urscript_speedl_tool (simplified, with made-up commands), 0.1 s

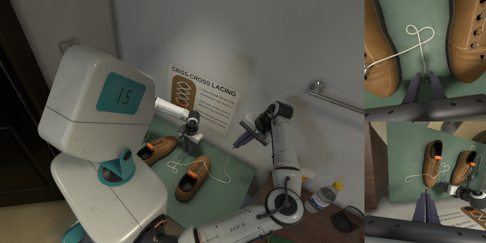R 300 635 554, -23 94 24, -76 -33 57, 4. L 114 901 708, 0 100 0, -80 0 61, 26. Base. Camera 924, 6 68 73, 100 -9 0

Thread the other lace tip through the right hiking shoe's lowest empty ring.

right: speedl(in_tool([0.025, -0.154, 0.218, 0.40, 0.21, -1.73]), a=5)
right: rq_move(244)
left: speedl(in_tool([0.000, 0.000, 0.000, 0.00, 0.00, 0.00]), a=5)
left: rq_move(203)
set_base([0.000, 0.000, 0.00])
